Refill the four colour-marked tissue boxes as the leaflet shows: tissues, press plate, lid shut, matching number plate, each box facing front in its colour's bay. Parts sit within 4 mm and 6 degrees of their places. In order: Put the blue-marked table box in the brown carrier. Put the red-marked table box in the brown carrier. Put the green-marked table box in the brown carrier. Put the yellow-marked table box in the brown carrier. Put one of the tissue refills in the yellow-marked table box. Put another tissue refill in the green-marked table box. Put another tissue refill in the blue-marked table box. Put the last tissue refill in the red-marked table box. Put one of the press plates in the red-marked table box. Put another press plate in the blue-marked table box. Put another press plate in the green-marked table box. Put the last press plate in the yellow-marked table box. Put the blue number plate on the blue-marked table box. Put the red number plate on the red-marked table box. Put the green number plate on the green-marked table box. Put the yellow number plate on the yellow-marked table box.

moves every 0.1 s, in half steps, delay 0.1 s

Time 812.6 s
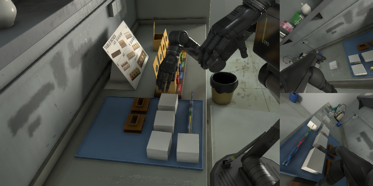C534 R518669509485599503464498407096t515488623i521601626m504606625r488607622l472604603e584670561 L547582403500600500598500518096t515512623i521394624m504394625r487393622l472396602e616583365

R490538466501480498500
R494526484501488498500
R497516493500494500500
R498508499
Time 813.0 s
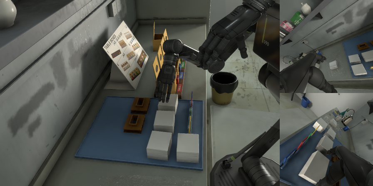C534 R516676502487599504477501403096t515488623i521601626m504606625r488607622l472604603e581668557 L547582403500600500598500518096t515512623i521394624m504394625r487393622l472396602e616583365

hold
hold
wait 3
R504502505
hold
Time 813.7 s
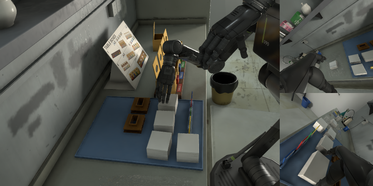C534 R515677502486599503477500403096t515488623i521601626m504606625r488607622l472604603e582668557 L547582403500600500598500518096t515512623i521394624m504394625r487393622l472396602e616583365

hold
hold
hold
R502500501e489488529
Re480474559
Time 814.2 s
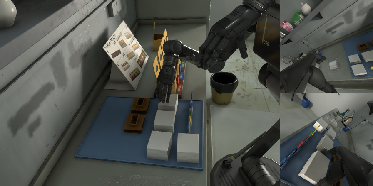C534 R516677502486599503477500403096t515488623i521601626m504606625r488607622l472604603e582669557 L547582403500600500598500518096t515512623i521394624m504394625r487393622l472396602e616583365

Re474464570
Re474456570
Re475452566
Re473448562
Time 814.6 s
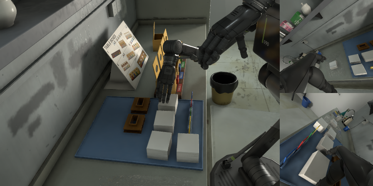C534 R516677502486599504477500403096t515488623i521602626m504606625r488607622l472604603e577661571 L547582403500600500598500518096t515512623i521394624m504394625r487393622l472396602e616583365

Re473446555
Re475442549
Re477440543
Re476440537
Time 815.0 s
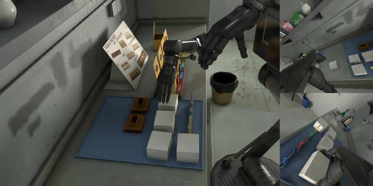C534 R516677502486599504477500403096t515488623i521602626m504606625r488607622l472604603e571650583 L547583403500600500598500518096t515512623i521394624m504394625r487393622l472396602e616583365

Re477438533
Re479438526
Re480442520
hold
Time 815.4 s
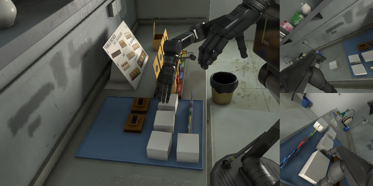C534 R516677502486599503477500403096t515488623i521602626m504606625r488607622l472604603e566636590 L547582403500600500598500518096t515512623i521394624m504394625r487393622l472396602e616583365

R502502501
hold
hold
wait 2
Rt500496499i500509497m500502500r500500499
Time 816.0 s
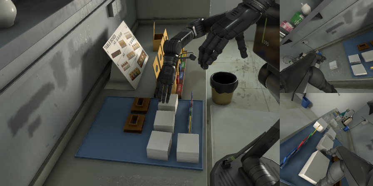C534 R516677502486599503477500403096t515488623i521602625m504606625r488607622l472604603e565633592 L547582403500600500598500518096t515512623i521394624m504394625r487393622l472396602e616583365

Rt500488495i500517492m500509495r500505497l499503498
Rt500482489i500520488m500517489r500510494l499506496
Rt501482487i500518487m500518487r500518488l498515488
Rt503488489i500513488m500511491r500518486l498517485
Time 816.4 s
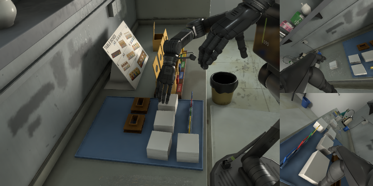C534 R516677502486599503477500403096t515472615i521619617m504619617r488615617l472607600e565633592 L547582403500600500598500518096t515512623i521394624m504394625r487393622l472396602e616583365

Rm500508493r500512490
Rt499498497r500506495
Rr500502498l499504496
Rt498503503i500496504m500497504r500496503l501496504
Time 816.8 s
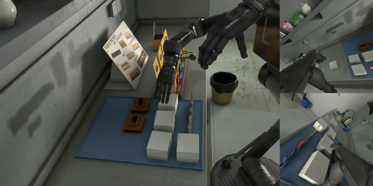C534 R516677502486599503477500403096t516464607i521630607m504630608r488630605l471620589e565633592 L547582403500600500598500518096t515512623i521394624m504394625r487393622l472396602e616583365

Rt499509507i500490508m500490508r500490508l502490509
Rt500512509i500487510m500488510r500488510l501489510
Rt500510508i500487509m500487509r500489509l500496504
Rt500507505i500494504m500495504r500495504l500498502
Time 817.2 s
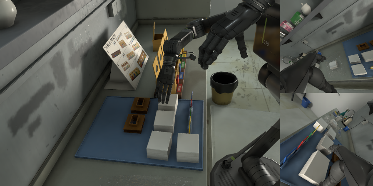C534 R516677502486599503477500403096t515474614i521618617m504619618r488620614l472611597e565633592 L547582403500600500598500518096t515512623i521394624m504394625r487393622l472396602e616583365

Rt500504503i500495503m500495503r500495503
Rt500504502
Rt500501501i500496502
Rt500510502i500491503m500494501
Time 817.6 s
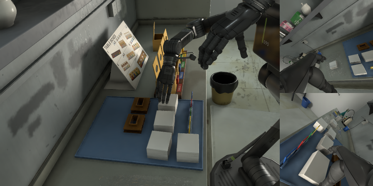C534 R516677502486599503477500403096t515481619i521612621m504613622r488614618l472610598e565633592 L547582403500600500598500518096t515512623i521394624m504394625r487393622l472396602e616583365

Rt500499499i500501499m500499500
R502504501t500499500i500503499m500501500
R504520501t500496499
R507534500e503504500
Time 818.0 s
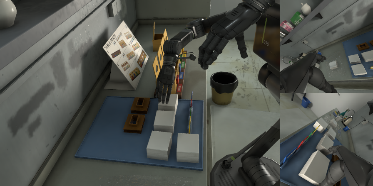C534 R516677502486599503477500403096t515482620i521611621m504612622r488613618l472610598e565633592 L547582403500600500598500518096t515512623i521394624m504394625r487393622l472396602e616583365

R506540499
R502538501500500500500
R502530501
R502516501
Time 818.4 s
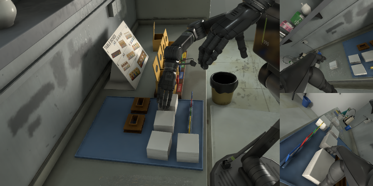C534 R516686502487599503477500403096t515482620i521611621m504612622r488613618l472610598e566635591 L547582403500600500598500518096t515512623i521394624m504394625r487393622l472396602e616583365

hold
hold
R502502501t500503502i500496502m500497502r500496502l500493505
Rt500508504i500491504m500491503r500491503l500489507
Rt500512505i500488504m500488503r500488503l500488507
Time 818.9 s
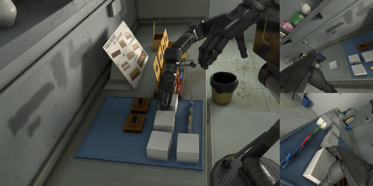C534 R516687502487599503477500403096t515482620i521610622m504611623r488612619l472608600e566636591 L547582403500600500598500518096t515512623i521394624m504394625r487393622l472396602e616583365

Rt500511503i500501500m500489501r500490502
Rt500501500m500499500r500494501
Rt501516504i500494502m500496501r500498501l500503499
Rt500531505i499484504m500491501r500496501
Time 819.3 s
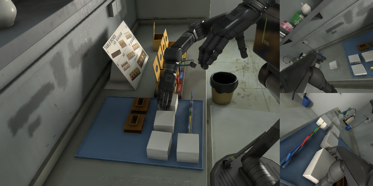C534 R516687502487599503477500403096t515487622i521608623m504602625r488602621l472597606e566636591 L547582403500600500598500518096t515512623i521394624m504394625r487393622l472396602e616583365

Rt500543503i499480504m500488501r500494501
R502500501m500487500l500502499
R502492501t501542501i500479504m501482499r501493501l500498501
R500484500t500539501i500479504m501481499r501492501
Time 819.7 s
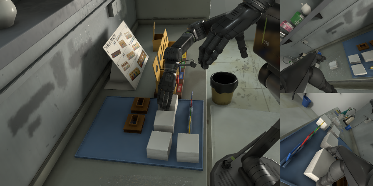C534 R516686502487599503477500403092t515495625i520602625m504601626r487601622l472598605e566636591 L547582403500600500598500518096t515512623i521394624m504394625r487393622l472396602e616583365

R500484500i500479504r501492501
R502490501r500492501
R502494501
R502498501
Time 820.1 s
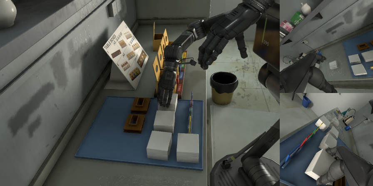C534 R516684502487599503477500403085t515499626i521599626m504597626r488598622l472596606e566635591 L547582403500600500598500518096t515512623i521394624m504394625r487393622l472396602e616583365

hold
hold
R502480504
R504454508
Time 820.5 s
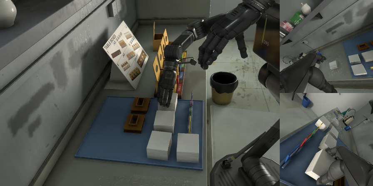C534 R516683502487599503477500403084t515499626i521599626m504597626r487597622l472596606e566635591 L547582403500600500598500518096t515512623i521394624m504394625r487393622l472396602e616583365

R505428521
R510416537t499535500i499483503
R517416559
R521428577
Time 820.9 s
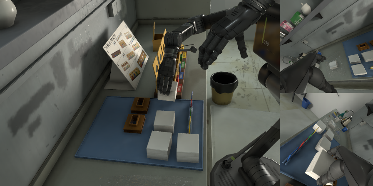C534 R518667508486599503477500403085t515499626i521600626m504597626r487597622l472596606e566628596 L547582403500600500598500518096t515512623i521394624m504394625r487393622l472396602e616583365

R524446594500498497500
R524460601
R525472606
R526482607
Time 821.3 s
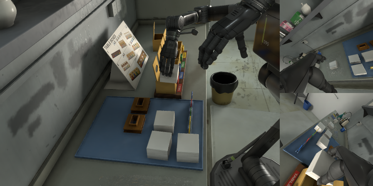C534 R522655528487599503478500402085t514499626i521600626m504597626r487597622l472596606e576620610 L547582403500600500598500518096t515512623i521394624m504394625r487393622l472396602e616583365

R525490609500498497500
R524494608
R522498610
R522500610
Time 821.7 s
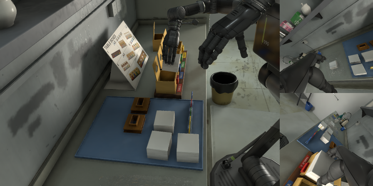C534 R527653552488599502479499402084t514498626i521598627m504597625r487597622l472596606e593611622 L547582403500600500598500518096t515512623i521394624m504394625r487393622l472396602e616583365

R522504610501500498500
R521506608
R519508607500498497500t501534500i500485502m500486500r501494500
R519510607
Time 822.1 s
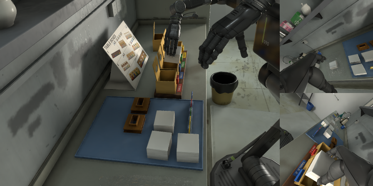C534 R531653576488599502479499402084t514498626i521598627m504597625r487597622l472596606e608600628 L547582403500600500598500518096t515512623i521394624m504394625r487393622l472396602e616583365

R519512607e534478504
R518514609501500498500t500534500r500493501
R516514608
R516516608
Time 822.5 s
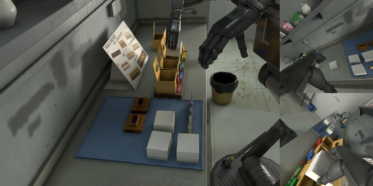C534 R535655600489599501480499402084t515499626i521598626m504597626r487597622l472596606e616594629 L547582403500600500598500518096t515512623i521394624m504394625r487393622l472396602e616583365

R515516607501498498500
R512516607
R510518606
R509518600502500497500
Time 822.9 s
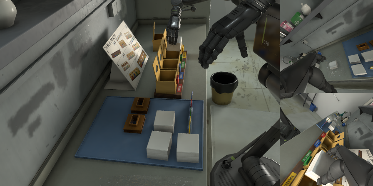C534 R538659625490599501481499402084t515499626i521598626m504597626r487597622l472596606e616594629 L547582403500600500598500518096t515512623i521394624m504394625r487393622l472396602e616583365

R507514583
R503510564501498498500
R500506537
R500504517501500498500
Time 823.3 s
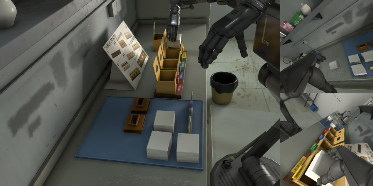C534 R539661642491600500481499402084t515499626i521598626m504597626r487597622l472596606e609600628 L547582403500600500598500518096t515512623i521394624m504394625r487393622l472396602e616583365

R501502506t499533500i500486502r501493501
hold
hold
hold
hold
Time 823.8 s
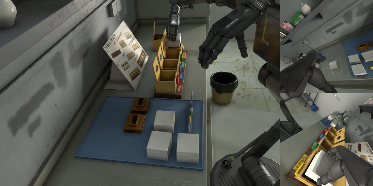C534 R539662643491600501481499402084t515499626i521598626m504597626r488597623l472596606e607601628 L547582403500600500598500518096t515512623i521394624m504394625r487393622l472396602e616583365

R498500496
R499500494
R499500494
hold
hold
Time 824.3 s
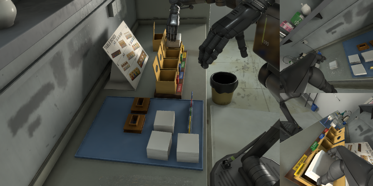C534 R539662643491600501481499402084t515499626i521598626m504597626r488597623l472596606e607601628 L547582403500600500598500518096t515512623i521394624m504394625r487393622l472396602e616583365

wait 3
R498506496498502496500
R497514498497504490500t498532500i501487502m500485500
R497524498
R498530496
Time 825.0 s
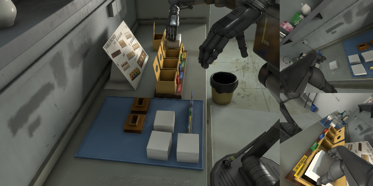C534 R539663643495600500480499402084t514499626i521598626m504597626r488597623l472596606e605603627 L547582403500600500598500518096t515512623i521394624m504394625r487393622l472396602e616583365

R501536496
R500534497
R500526497
R500516497
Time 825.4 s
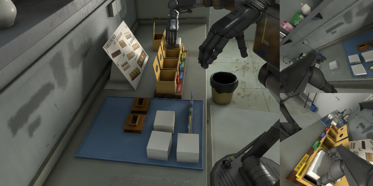C534 R538670642496600500480499402084t514498626i521598626m504596626r488597623l472596606e603606627 L547582403500600500598500518096t515512623i521394624m504394625r487393622l472396602e616583365

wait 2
Rt500532500i500488502
hold
R500502500t500524502i500491502m500489501r500495501
Rt500508501i500497500m500496500r500498500
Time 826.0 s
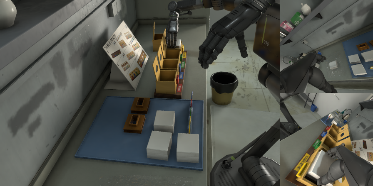C534 R538672642496600500480499402084t514498626i521598626m504597626r488597623l472596606e603606627 L547582403500600500598500518096t515512623i521394624m504394625r487393622l472396602e616583365

Rt500499500i500499500m500500499r500501500
R500500497i500501500m500501500r500501500l500501499
Rt499500500i500501500m500501500r500502500l500502499
Rt499501500i500501500m500502500r500502500l500503498
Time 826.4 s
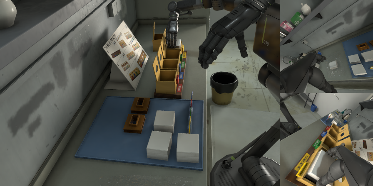C534 R538672642496600500480499402092t514494625i521601626m504599626r488599623l472595607e603606627 L547582403500600500598500518096t515512623i521394624m504394625r487393622l472396602e616583365

Rt500499500i500502499m500503500r500503500l499505498
Ri500503499m500503500l499505498
Rt501498500m500505500r500504500l499507496
Rt501497499i500504499l500505497
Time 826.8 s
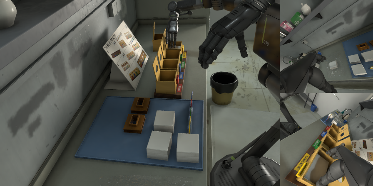C534 R538672642496600500479499402094t514492624i521601626m504603626r488602623l472600605e603606627 L547582403500600500598500518096t515512623i521394624m504394625r487393622l472396602e616583365

Ri500504499r500503499
Rt500498499l500501500
hold
Rt500498500
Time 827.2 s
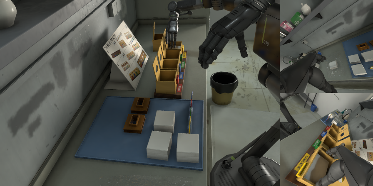C534 R538672642496600500479499402096t515490623i521604625m504606626r488606622l472604602e603606627 L547582403500600500598500518096t515512623i521394624m504394625r487393622l472396602e616583365

hold
hold
hold
hold
R500492486
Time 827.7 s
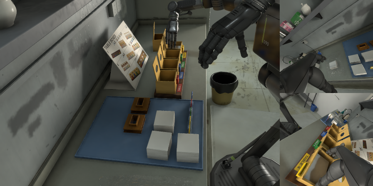C534 R538672642496600500479499402096t515488623i521604625m504606626r488606622l472604603e603606627 L547582403500600500598500518096t515512623i521394624m504394625r487393622l472396602e616583365

R497486470
R495488449
R494498437
R495518445
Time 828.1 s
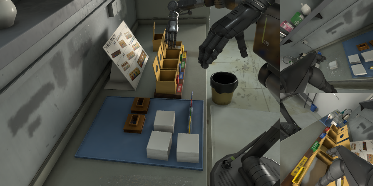C534 R538670637496600500479499402096t515488623i521604625m504606626r488606622l472604603e606603628 L547582403500600500598500518096t515512623i521394624m504394625r487393622l472396602e616583365

R498536464
R500546483
R499546494
R498536499
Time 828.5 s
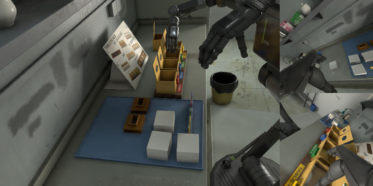C534 R537676628496600500480499402096t515488623i521604625m504606626r488606622l472604603e607603628 L547582403500600500598500518096t515512623i521394624m504394625r487393622l472396602e616583365

R500520497
R496508495
R493504493
R493502493
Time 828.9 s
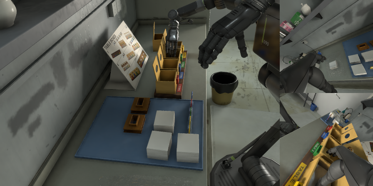C534 R537681628496600500479499402096t515487623i521604625m504606626r488606622l472604603e606605627 L547582403500600500598500518096t515512623i521394624m504394625r487393622l472396602e616583365

R498500496
R500490497t500502501l500501500
R498482499
R500486500
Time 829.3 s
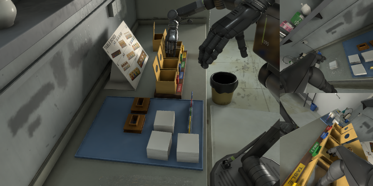C534 R536680627496600500479499402096t515488623i521604625m504606626r488606622l472604602e605605627 L547582403500600500598500518096t515512623i521394624m504394625r487393622l472396602e616583365

R501494498
Rt500499500
hold
hold
hold
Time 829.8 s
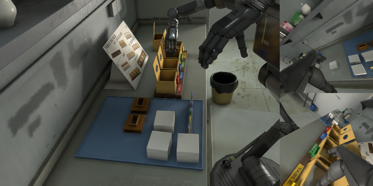C534 R536678627496600500479499402096t515488623i521604625m504606626r488606622l472603603e606604628 L547582403500600500598500518096t515512623i521394624m504394625r487393622l472396602e616583365

R501480498
R501460496t500498500i500503499m500502499r500502499l500503498
R501454488t500493496i500508496m500507496r500507497l500504497
R500462476t500492496i500507496
